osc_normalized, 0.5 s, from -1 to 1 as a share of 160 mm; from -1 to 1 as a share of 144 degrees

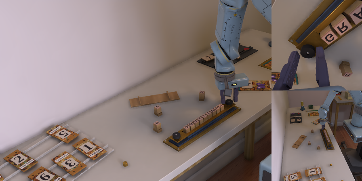R 454 27 42, 0 0 -100, 54 84 0, 33. Camera -297 951 788, 70 -51 -50, -63 -77 -11

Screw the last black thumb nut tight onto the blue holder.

[-0.100, -0.001, -0.001, 0.000, -0.001, 0.432, 0.08]
